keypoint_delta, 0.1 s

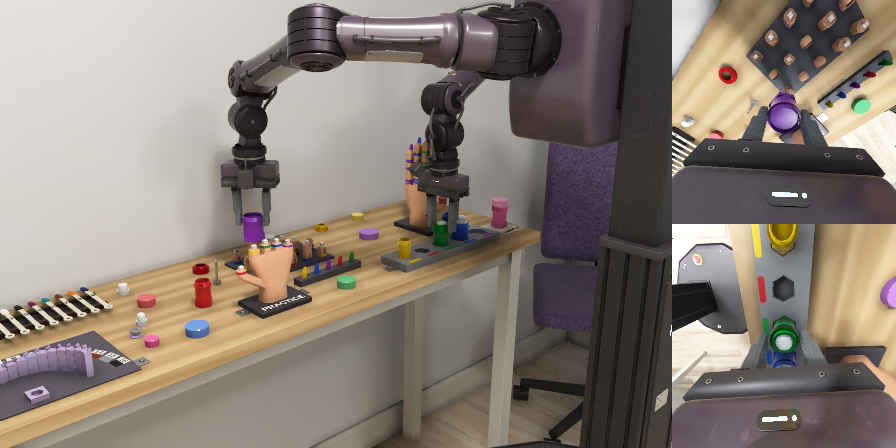R 235 538 1614, 1 100 0, -70 0 71, 47. L -176 472 1462, 0 100 0, 99 0 -13, 46. Base. Camera 1364, 0 31 95, 100 1 0

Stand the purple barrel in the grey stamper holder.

R500500500517499526484499474 L500500500496500501505500500 B500500500
